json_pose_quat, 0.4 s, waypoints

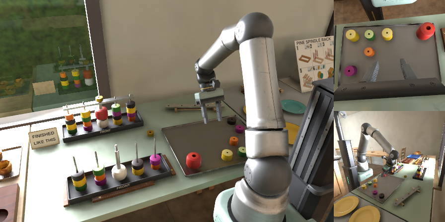R -43 -403 111, 0 50 -87, 100 0 0, 53. Base. Camera 467 358 718, -31 -79 -53, -93 36 1
{"arm": {"position": [-0.043, -0.403, 0.111], "rotation": [0.182, -0.684, -0.682, -0.184], "gripper": 0.053}, "base": [0.000, 0.000, 0.000]}

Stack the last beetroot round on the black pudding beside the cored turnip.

{"arm": {"position": [-0.196, -0.415, 0.075], "rotation": [0.183, -0.684, -0.682, -0.182]}}
